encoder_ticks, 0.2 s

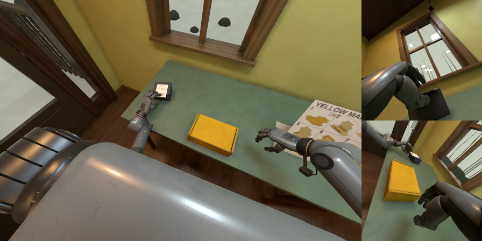R joints -20 71 -3 133 77 -45 -23, 417 -264 155, 6 7 -100, 62 78 9, 30, tips 17 23 124, 26 70 124, 6 69 124, -15 71 121. L joints -8 1 17 70 -34 50 47, 536 342 83, 89 -26 -36, -40 -13 -91, 30, tips 16 -24 123, 26 -70 125, 6 -71 124, -15 -70 121. Torso joints 728. Base. Head 21 60. Camera 110 24 686, 47 18 -87, 36 -93 0
1816,2856,2009,3561,2922,1537,1782,30,17,23,124,26,70,124,6,69,124,-15,71,121,1955,2060,2243,2850,1666,2615,2588,30,16,-24,123,26,-70,125,6,-71,124,-15,-70,121,728,0,0,2048,2288,2732

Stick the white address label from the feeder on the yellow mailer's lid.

1818,2855,2007,3560,2921,1536,1782,29,17,24,123,25,70,124,6,70,124,-15,70,121,1941,2093,2191,2861,1736,2593,2555,30,17,-23,123,26,-70,124,6,-70,124,-15,-70,121,728,0,0,2048,2288,2732
